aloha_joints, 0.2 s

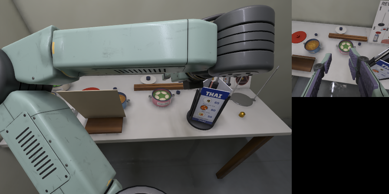R joints -48 117 45 136 88 107 -97, 579 -128 323, 75 6 -66, 8 -100 1, 40. Torso joints 613. Base. Camera 239 -9 549, 74 -7 -67, -9 -100 0
[-0.830, 2.050, 0.783, 2.375, 1.535, 1.866, -1.698, 0.33, 0.613, 0.000, 0.000, 0.000]

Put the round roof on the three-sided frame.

[-0.934, 1.925, 0.768, 2.387, 1.607, 1.824, -1.539, 0.33, 0.613, 0.000, 0.000, 0.000]
